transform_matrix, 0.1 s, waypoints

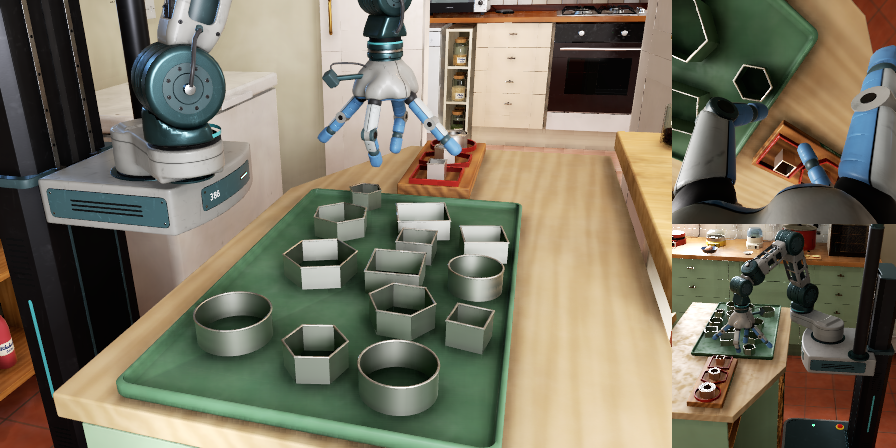R 434 143 87, 1 1 -100, 17 98 1, 64, tips 0 -41 157, 124 0 138, 0 42 157, -124 0 138. Base. Camera 673 -891 383, -29 88 -38, 95 30 -3
matrix: -0.985 0.175 0.008 0.434 0.175 0.985 0.010 0.143 -0.006 0.011 -1.000 0.087; gripper: 0.064; thumb: 0.000 -0.041 0.157; index: 0.124 0.000 0.138; middle: 0.000 0.042 0.157; ring: -0.124 0.000 0.138
base: 0.000 0.000 0.000

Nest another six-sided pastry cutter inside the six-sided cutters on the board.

matrix: -0.990 0.141 0.003 0.431 0.141 0.990 0.001 0.110 -0.003 0.001 -1.000 0.088; index: 0.123 0.000 0.139; middle: 0.000 0.040 0.157
